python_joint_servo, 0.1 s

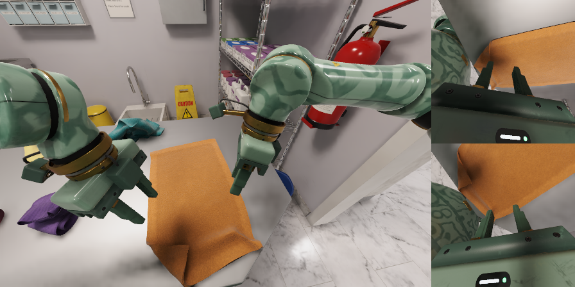R joints 119 42 -86 125 -94 96 -14, 393 -91 947, -15 27 -95, 91 -33 -24, 40. L joints 129 44 -94 132 141 -88 3, 373 99 945, -9 -24 -97, 94 -33 0, 40. Torso joints 180. Base. Head -10 42. Camera 224 -14 1218, 73 -13 -67, -17 -98 0
right.servo_j([2.075, 0.738, -1.495, 2.186, -1.638, 1.671, -0.242])
right.gripper.move(0.040)
left.servo_j([2.246, 0.762, -1.644, 2.299, 2.468, -1.539, 0.044])
left.gripper.move(0.040)
torso.move(0.180)
base.move(0.000, 0.000, 0.000)
head.move(-0.174, 0.730)

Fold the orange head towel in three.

right.servo_j([2.080, 0.733, -1.509, 2.190, -1.665, 1.667, -0.335])
left.servo_j([2.261, 0.755, -1.667, 2.317, 2.426, -1.506, 0.145])
